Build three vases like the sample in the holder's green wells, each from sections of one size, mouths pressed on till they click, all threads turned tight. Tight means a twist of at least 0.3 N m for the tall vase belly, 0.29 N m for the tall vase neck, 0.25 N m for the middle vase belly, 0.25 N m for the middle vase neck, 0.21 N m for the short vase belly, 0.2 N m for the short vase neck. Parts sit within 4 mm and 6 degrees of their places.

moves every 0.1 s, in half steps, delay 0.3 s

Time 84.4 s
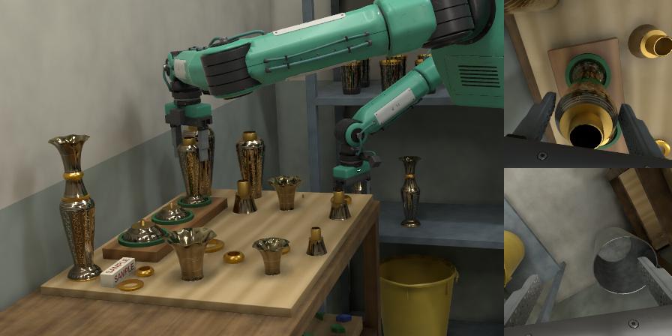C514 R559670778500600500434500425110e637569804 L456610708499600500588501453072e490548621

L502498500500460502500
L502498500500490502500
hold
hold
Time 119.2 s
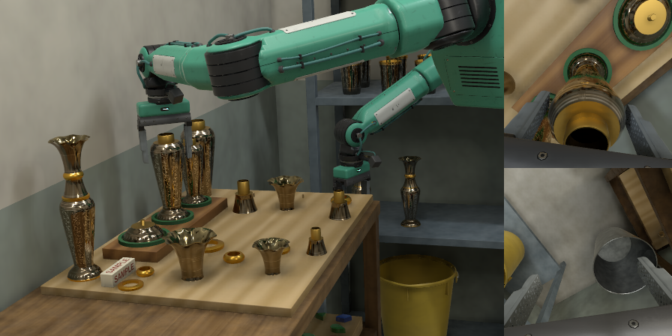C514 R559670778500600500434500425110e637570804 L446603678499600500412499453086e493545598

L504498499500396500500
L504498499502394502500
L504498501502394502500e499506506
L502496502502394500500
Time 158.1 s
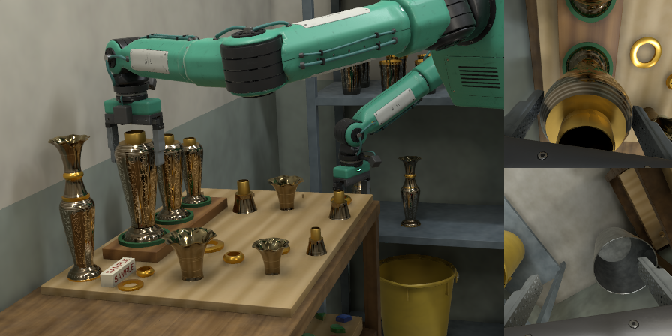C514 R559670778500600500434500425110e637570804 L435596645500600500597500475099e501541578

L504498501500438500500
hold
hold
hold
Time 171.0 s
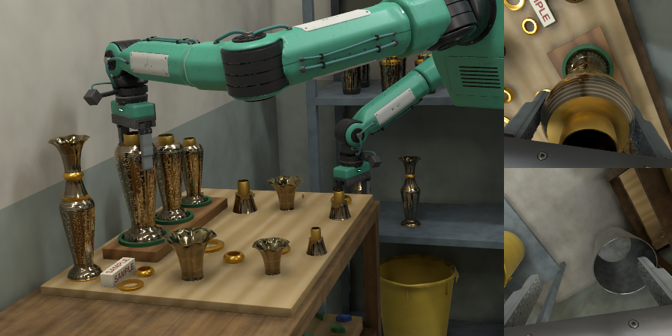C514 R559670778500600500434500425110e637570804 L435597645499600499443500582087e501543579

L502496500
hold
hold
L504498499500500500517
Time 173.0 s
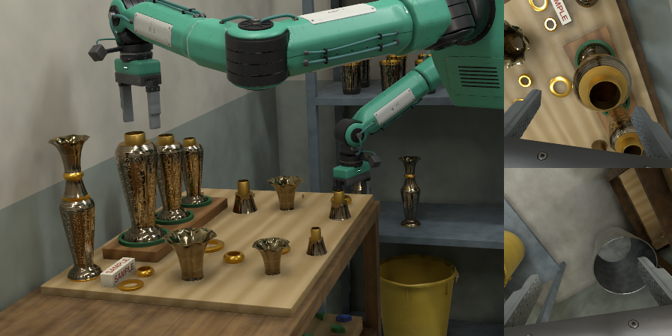C514 R559670778500600500434500425110e637570804 L442575640498600500436499577104e504536572

L540504452500462498500
L533506449502462500500
L525510447502462500500
L519514446500462498500
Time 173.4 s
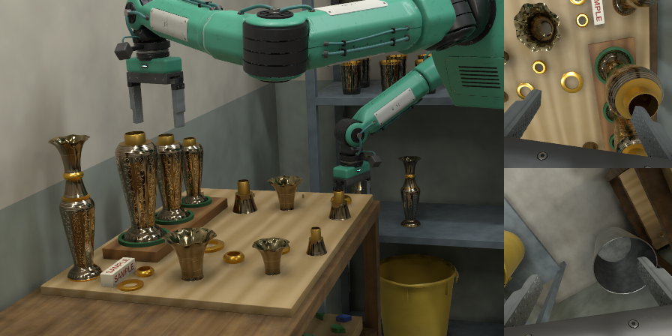C514 R559670778500600500434500425110e637570804 L450575632499600499419500558104e510533564

L511518447500462498500
L502522447500462500500
L495524448500462500500
L489526451500462500500
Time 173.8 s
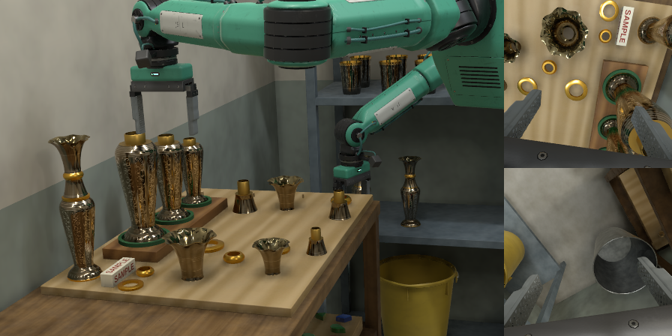C514 R559670778500600500434500425110e637570804 L455578619500600500404500530104e520527553

L484530454500462500500
L478534457500462500500
L475536464500462500500
L474540468500462500500
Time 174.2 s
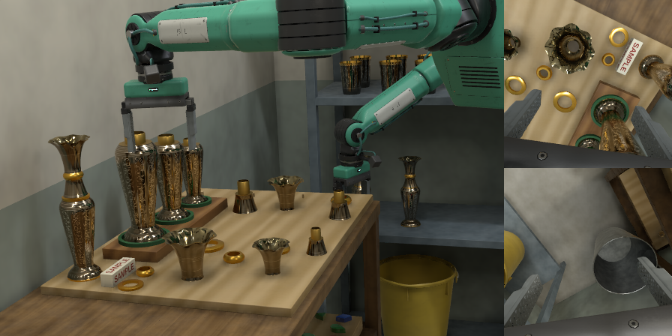C514 R559670778500600500434500425110e637570804 L452585608500600500400500501104e524524549

L475542472500460500500
L475542476500462502500
L478544478498462502500
L478548480498462500500
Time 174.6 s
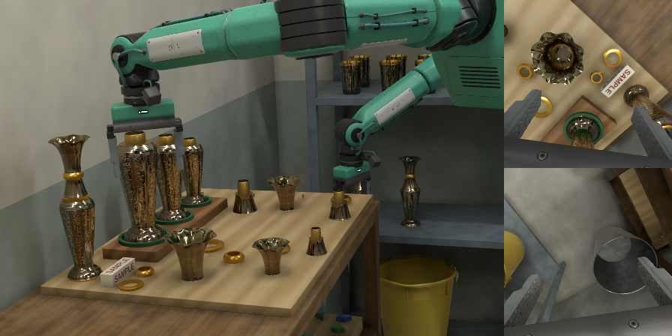C514 R559670778500600500434500425110e637570804 L446594601501600500404501472104e523525550

L479550484500462500500
L479550487500462500500
L484552489500462500500
L486552490500462502500
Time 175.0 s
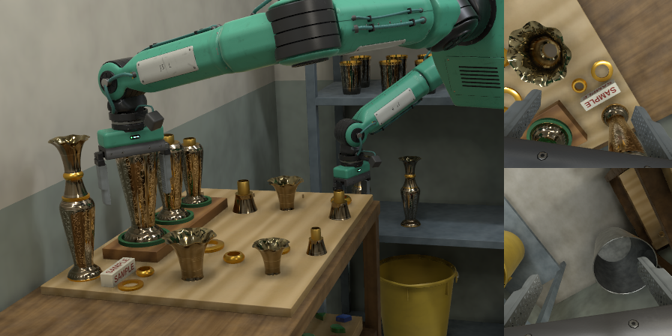C514 R559670778500600500434500425110e637570804 L440604597500600500415500447104e520528553

L488554492500462502500
L491556496500462500500
L493554497500462500500
L495556497498464500500
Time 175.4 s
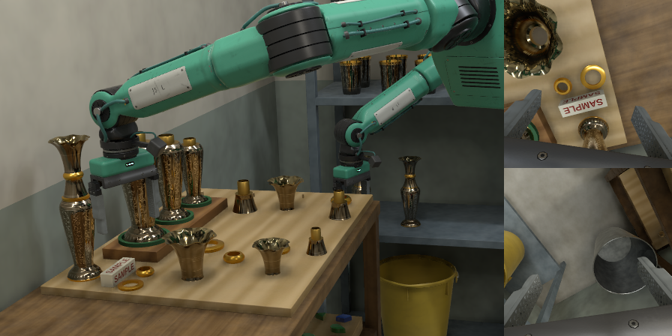C514 R559670778500600500434500425110e637570804 L437616595500600500434500425104e516532556

L497554496498470502500
L500550498500476502500
L502544500500482500500e485518519
L502540500500488500500
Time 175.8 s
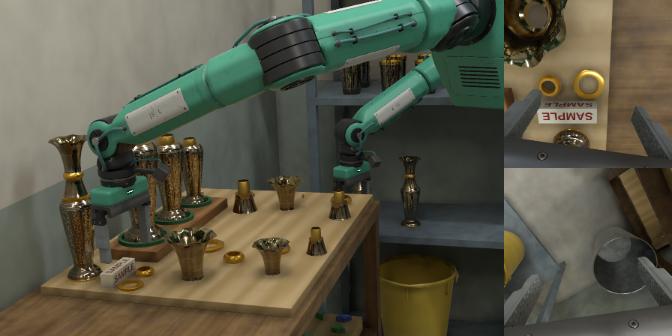C514 R559670778500600500434500425110e637570804 L435629594500600500456500410104e513537560

L500522500
hold
hold
hold
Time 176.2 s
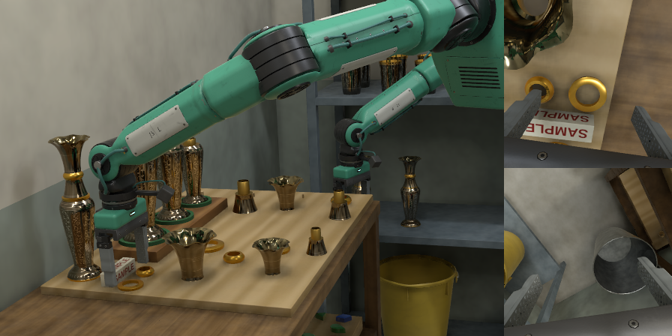C514 R559670778500600500434500425110e637570804 L434638594500600500465500406104e511540563

hold
L502496502500500500460
L502496502500500500460
L502498500500500500464
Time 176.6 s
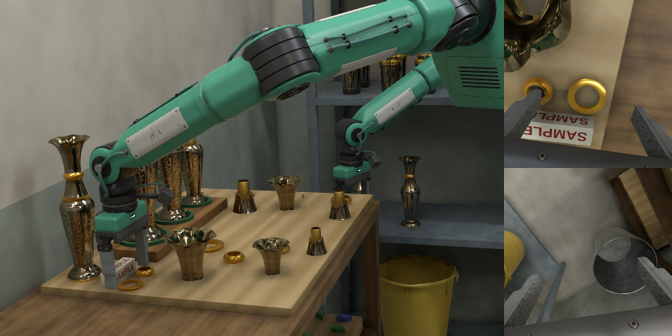C514 R559670778500600500434500425110e637570804 L434638594500600500465500406104e512540563

L504498499
hold
L506506501
L506518501
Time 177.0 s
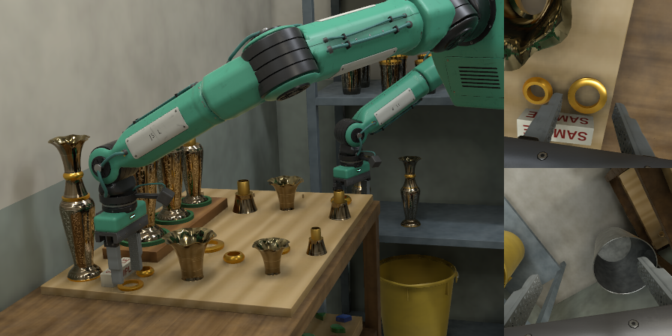C514 R559670778500600500434500425110e637570804 L434638594500600500465500406058e511540563

L506522501498500502500
L504518501
L504510501
hold
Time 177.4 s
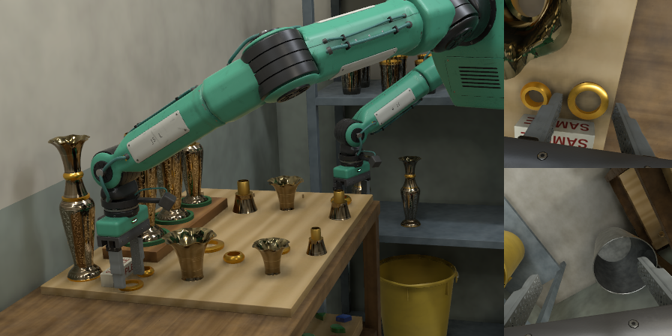C514 R559670778500600500434500425110e637570804 L435641594500600500465500406058e511541563

hold
L502498500500500500460
L502498500500500500460
L502498502500500500460
L502498502500500500490
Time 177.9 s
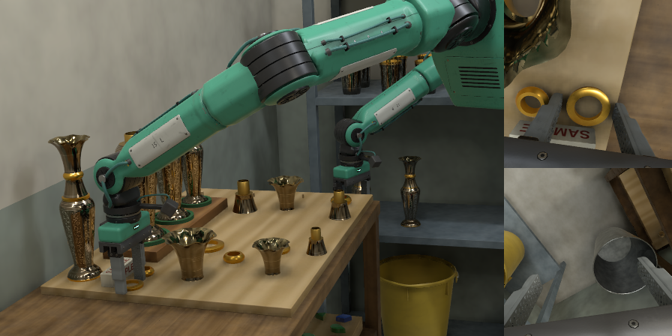C514 R559670778500600500434500425110e637570804 L435643594499600499465499406058e511542564

L502496502500500500490
L502482500500500500490
L504464501
L509440503
L513420506500502500500
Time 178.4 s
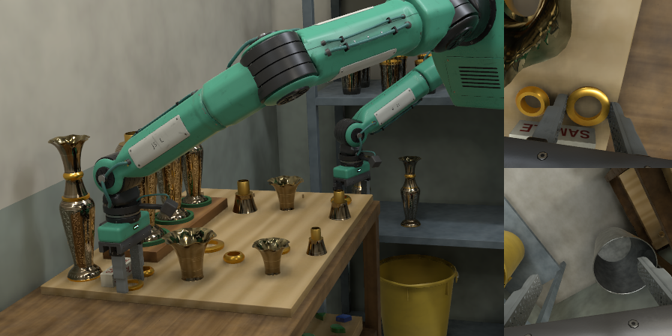C514 R559670778500600500434500425110e637570804 L435643594500600499465499406048e511541563

L523408516500506500500
L536406528500508500500
L544410543500508500500
L552420553500508500500
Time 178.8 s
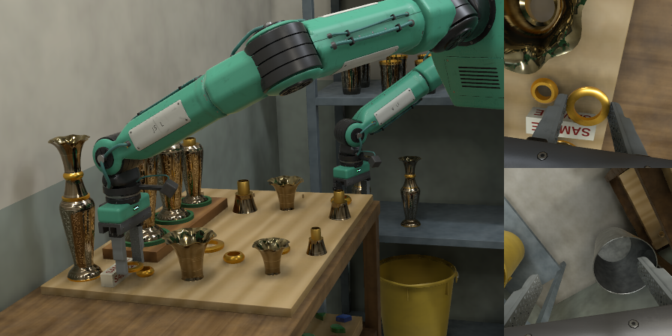C514 R559670778500600500434500425110e637570804 L437629595499600499464499407048e515534558

L557430565502508498500
L558440571502508498500
L555450579500508500500
L550454586500508500500
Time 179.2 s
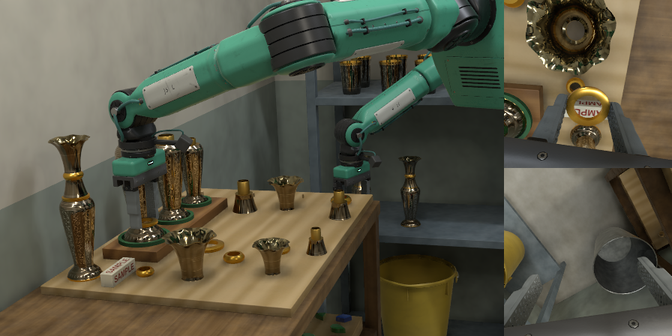C514 R559670778500600500434500425110e637570804 L446611605499600499458499409048e520528553

L547460591500508498500
L544462596500508498500
L538466595500508500500
L532470596500508500500
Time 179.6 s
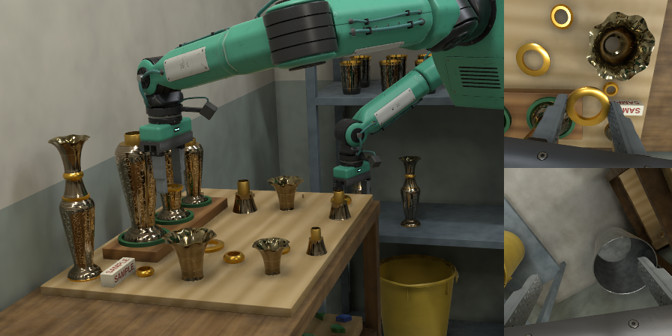C514 R559670778500600500434500425110e637570804 L457601622499600500453499412048e518530555

L527472603500508500500e452528558
L521476604500508500500e449528568
L515476605502508502500
L511480606500508500500
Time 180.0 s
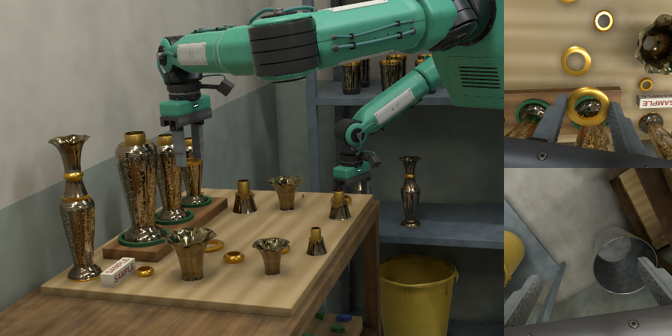C514 R559670778500600500434500425110e637570804 L464595643500600499448499415048e509536565

L503480607500508500500
L497484604500508500500
L491488605500508502500
L484490604500508502500
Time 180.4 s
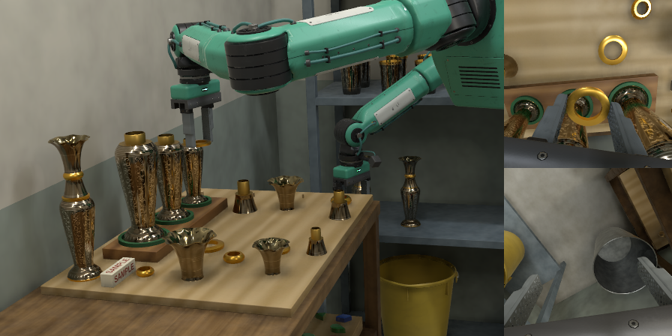C514 R559670778500600500434500425110e637570804 L466590666500600499443499418048e499542582

L478494604500508502500
L471500599500508502500
L467512587502506502500e485506596
L469520573502504502500
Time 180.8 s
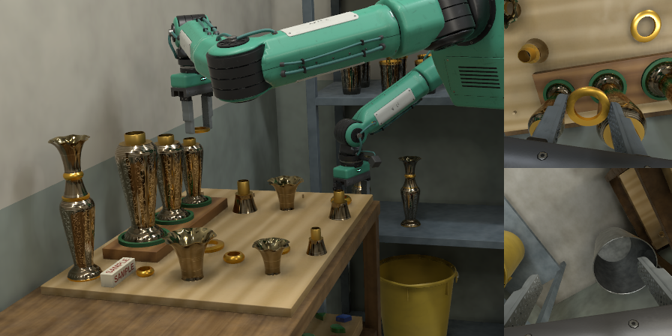C514 R559670778500600500434500425110e637570804 L463589689500600499438499421048e492546604

L478524547
L488522523
L495514505
hold
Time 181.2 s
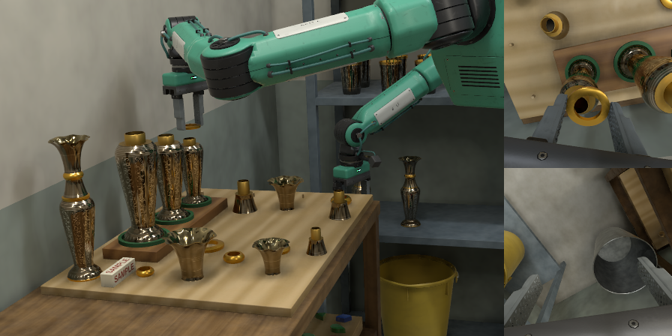C514 R559670778500600500434500425110e637569804 L456592706500600499435500424048e490548621

hold
hold
hold
hold
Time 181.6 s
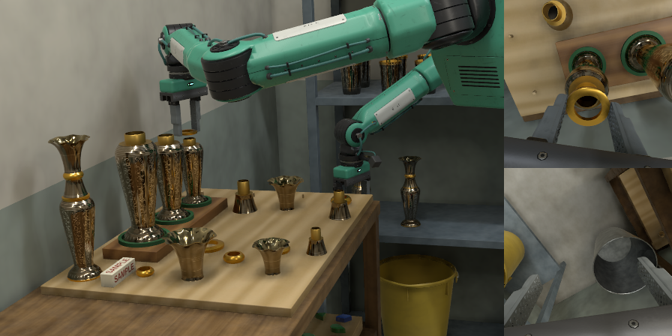C514 R559670778500600500434500425110e637569804 L455595708499600500435499424048e490549622

hold
L502498498
hold
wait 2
L506498499
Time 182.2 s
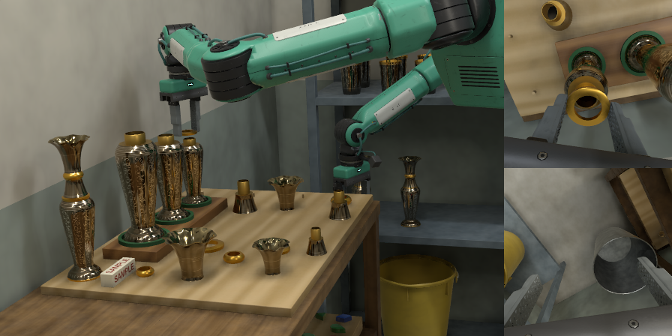C514 R559670778500600500434500425110e637569804 L455595708499600500435499424048e490549622

L508502501
L510504500
L510506500
L506508499
L502508500
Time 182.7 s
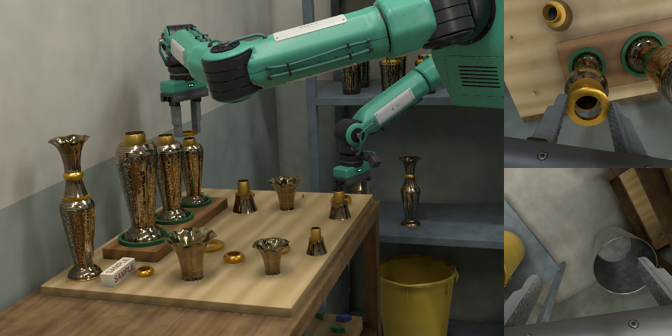C514 R559670778500600500434500425110e637569804 L456596708499600500435499424048e490549621

L502508500
L504510499
L504510499
L502508500
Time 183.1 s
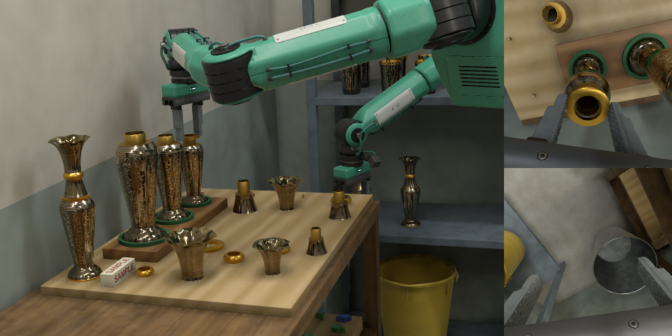C514 R559670778500600500434500425110e637569804 L456598708499600500435499424048e490550621

L502508500
L504510499
L504510499
L502510500
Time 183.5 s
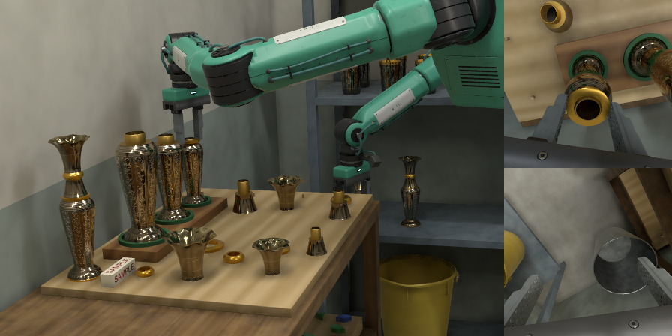C514 R559670778500600500434500425110e637569804 L456600708499600500435499424048e490551621

L502498500
hold
L502498500
hold
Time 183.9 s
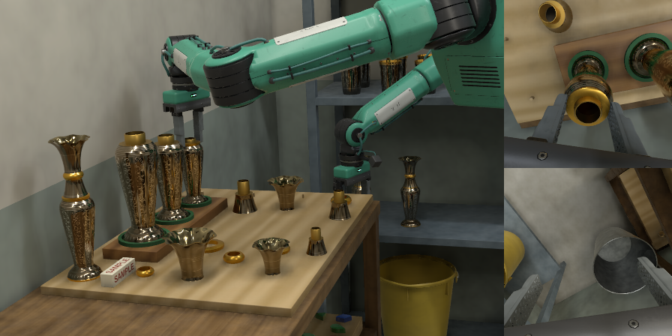C514 R560670778500600500434500425110e637569804 L456601708499600500435499424048e491552621

hold
hold
L502498500500500500529
hold
hold
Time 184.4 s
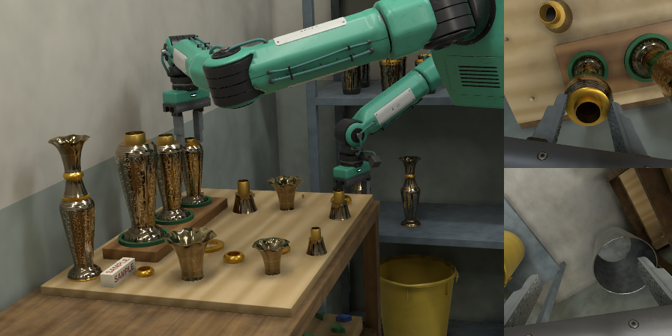C514 R559670778500600500434500425110e637569804 L456601708499600500435499424048e491552621

hold
L504490499
L504476499
L508466497
L519460491
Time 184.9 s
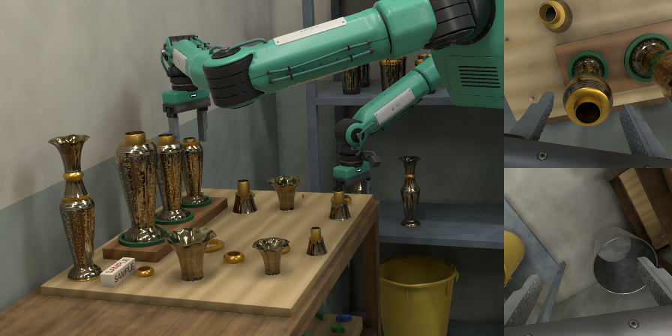C514 R559670778500600500434500425110e637569804 L456601708499600500435499424077e491552621

L538468477
L560484459
L573502442
L577516431
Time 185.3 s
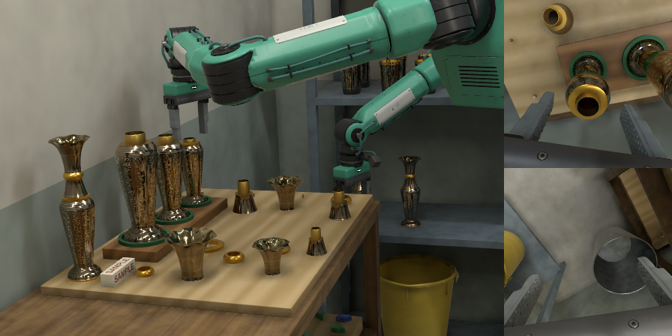C514 R559670778500600500434500425110e637569804 L458594706499600500435499424077e490550618

L574526428e517500426
L572532424e521494423
L567536421
L565538419
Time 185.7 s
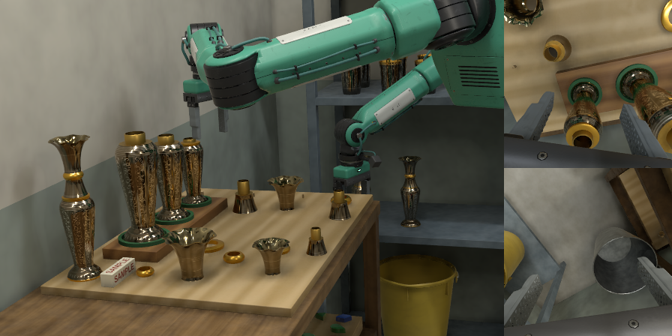C514 R559670778500600500434500425110e637569804 L473596694499600500435499424077e493550601

L560540418
L556542417
L552542415500500498500
L548544416
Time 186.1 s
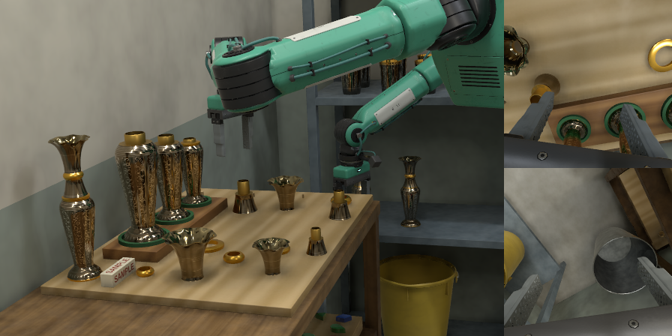C514 R559670778500600500434500425110e637569804 L486604677498600500435499424077e500548583

L543544415
L537546414
L533548415500500498500
L529554413
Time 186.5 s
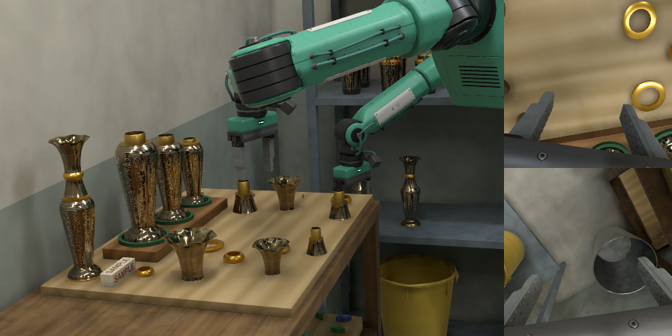C514 R559670778500600500434500425110e637569804 L496614659499600500435499424077e509542566

L523558423
L516560440
L507554462
L502542479
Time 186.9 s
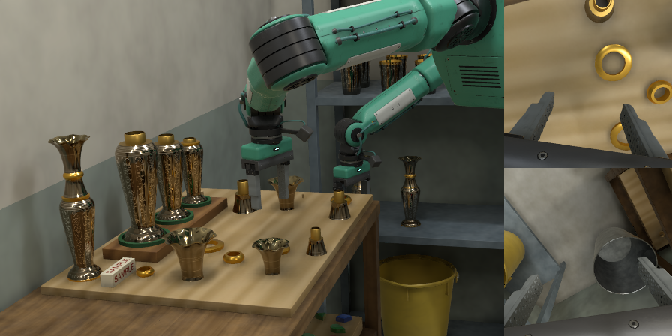C514 R559670778500600500434500425110e637570804 L502625640499600500435499424077e517533556

L503528491
L504512497
hold
hold
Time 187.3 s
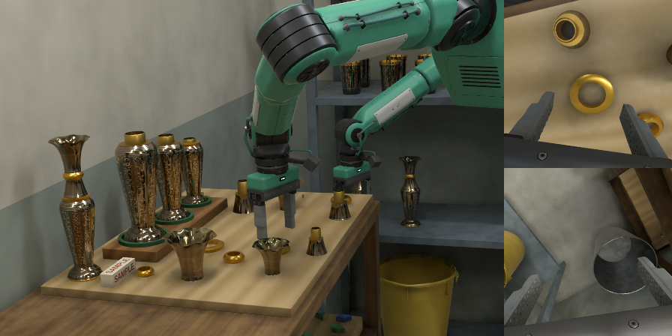C514 R559670778500600500434500425110e637570804 L503636633499600500435499424077e517533555

hold
hold
hold
L500498502
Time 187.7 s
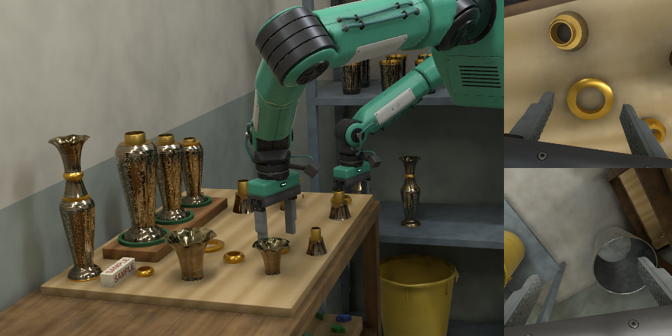C514 R559670778500600500434500425110e637570804 L504637633499600499435499424077e517533555

hold
L502496502
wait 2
L500512498
L495524497
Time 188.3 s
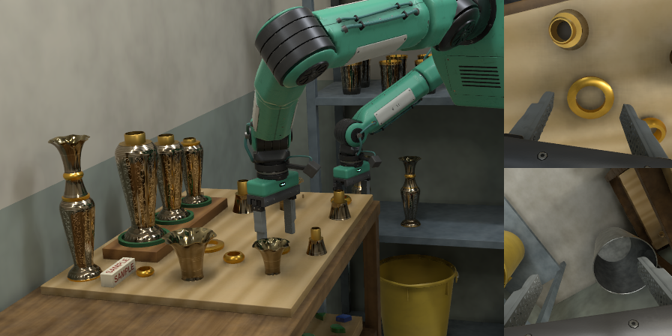C514 R559670778500600500434500425110e637570804 L503637633499600499435499424077e517533555

L497530496
L500526498
L504514499500498500500
hold
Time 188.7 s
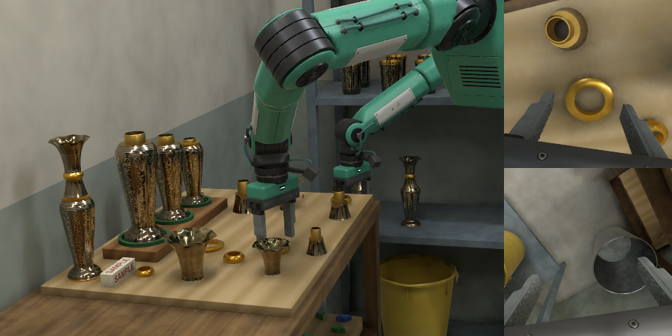C514 R559670778500600500434500425110e637570804 L503641633499600500435499424077e516535557

L504500499
hold
L502500500500500500460
L502500500500500500460
